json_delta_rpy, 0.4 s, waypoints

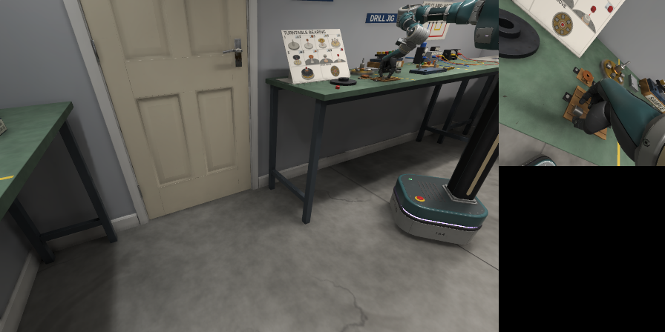R 426 -107 883, 1 0 -100, 71 -70 0, 17, tips 15 24 124, 15 69 126, 7 44 74, -10 40 66, -21 39 60. Base. Camera 701 1440 1100, 29 -82 -50, -95 -32 -2

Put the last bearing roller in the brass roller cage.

{"arm": {"position": {"x": 0.1, "y": -0.1, "z": -10.5}, "grip": 0.17, "thumb": {"thumb_x": 0.2, "thumb_y": 0.3, "thumb_z": 0.7}, "index": {"index_x": -0.1, "index_y": 0.1, "index_z": 0.0}, "middle": {"middle_x": 0.0, "middle_y": 0.0, "middle_z": 0.1}, "ring": {"ring_x": -0.1, "ring_y": 0.1, "ring_z": -0.2}, "little": {"little_x": 0.2, "little_y": 0.0, "little_z": 0.1}}, "base": {"forward": 0.1, "left": 0.2, "turn_left": 0.0}}
